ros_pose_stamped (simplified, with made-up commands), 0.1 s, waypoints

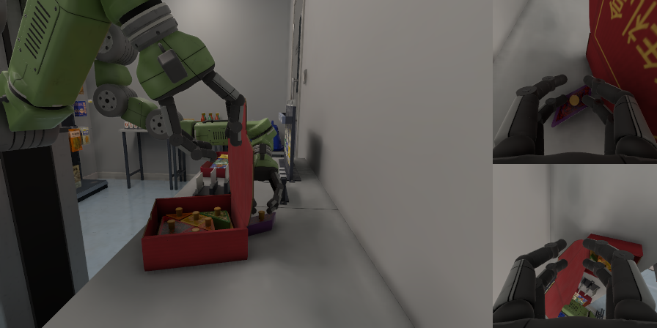R 540 -210 1028, 37 38 -85, -80 -33 -50, 24, tips 18 -20 146, 18 20 147, -18 20 147, -18 -20 146. L 569 49 829, 12 -74 -66, -99 -16 -1, 24, tips 18 20 147, 18 -20 147, -18 -20 147, -18 20 147. Base. Camera 654 -579 1083, -19 96 -23, 98 20 1
right_pose: {position: {x: 0.5402, y: -0.2101, z: 1.0284}, orientation: {x: -0.813, y: 0.513, z: -0.060, w: 0.269}}
right_gripper: {position: 0.0238}
right_thumb: {thumb_x: 0.0184, thumb_y: -0.0197, thumb_z: 0.1463}
right_index: {index_x: 0.0184, index_y: 0.0200, index_z: 0.1467}
right_middle: {middle_x: -0.0184, middle_y: 0.0205, middle_z: 0.1465}
right_ring: {ring_x: -0.0184, ring_y: -0.0203, ring_z: 0.1465}
left_pose: {position: {x: 0.5694, y: 0.0494, z: 0.8289}, orientation: {x: 0.691, y: -0.592, z: 0.317, w: 0.267}}
left_gripper: {position: 0.0238}
left_thumb: {thumb_x: 0.0184, thumb_y: 0.0201, thumb_z: 0.1469}
left_index: {index_x: 0.0184, index_y: -0.0198, index_z: 0.1468}
left_middle: {middle_x: -0.0184, middle_y: -0.0201, middle_z: 0.1465}
left_ring: {ring_x: -0.0184, ring_y: 0.0204, ring_z: 0.1467}
base: {forward: 0.0000, left: 0.0000, turn_left: 0.000}

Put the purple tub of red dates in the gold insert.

right_pose: {position: {x: 0.5408, y: -0.2102, z: 1.0289}, orientation: {x: -0.813, y: 0.512, z: -0.061, w: 0.269}}
right_thumb: {thumb_x: 0.0184, thumb_y: -0.0198, thumb_z: 0.1463}
right_index: {index_x: 0.0184, index_y: 0.0199, index_z: 0.1459}
right_middle: {middle_x: -0.0184, middle_y: 0.0206, middle_z: 0.1471}
right_ring: {ring_x: -0.0184, ring_y: -0.0204, ring_z: 0.1464}
left_pose: {position: {x: 0.5695, y: 0.0492, z: 0.8200}, orientation: {x: 0.691, y: -0.591, z: 0.319, w: 0.268}}
left_gripper: {position: 0.0248}
left_thumb: {thumb_x: 0.0184, thumb_y: 0.0203, thumb_z: 0.1470}
left_index: {index_x: 0.0184, index_y: -0.0205, index_z: 0.1470}
left_middle: {middle_x: -0.0184, middle_y: -0.0202, middle_z: 0.1465}
left_ring: {ring_x: -0.0184, ring_y: 0.0209, ring_z: 0.1466}
base: {forward: -0.0003, left: 0.0004, turn_left: 0.000}
